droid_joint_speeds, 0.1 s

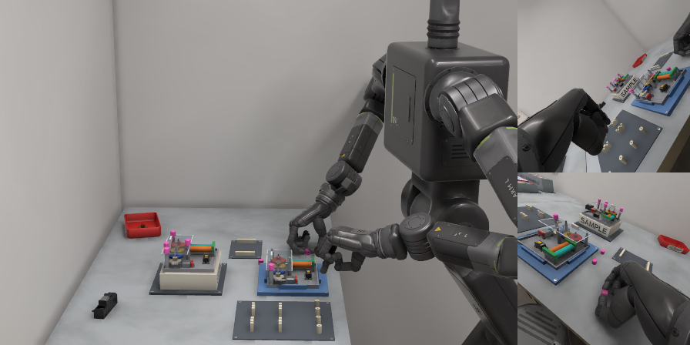R joints -39 71 -25 124 -28 -21 106, 213 -257 -3, 4 38 -92, 100 5 7, 2, tips 18 34 106, 18 58 109, 6 43 74, -10 41 66, -21 39 59. L joints -22 53 -44 139 -48 -31 63, 249 100 107, 52 -25 -82, -64 53 -56, 0, tips 21 -44 80, 18 -47 124, 6 -44 74, -10 -40 66, -22 -39 59. Torso joints 357. Base. Camera 614 1689 762, -14 -95 -27, -99 14 0

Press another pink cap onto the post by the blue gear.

[-0.01, 0.00, 0.01, 0.00, -0.01, 0.00, 0.00, 0.99, 0.011, 0.039, -0.009, 0.011, -0.045, -0.019, 0.000, 0.000, -0.020, 0.001, -0.001, -0.022, 0.004, 0.001, -0.025, -0.01, 0.00, 0.00, 0.00, -0.01, 0.00, 0.00, 1.00, 0.000, 0.000, 0.000, 0.000, 0.000, 0.000, 0.000, 0.000, 0.000, 0.000, 0.000, 0.000, 0.000, 0.000, 0.000, 0.000, 0.000, 0.000, 0.00]
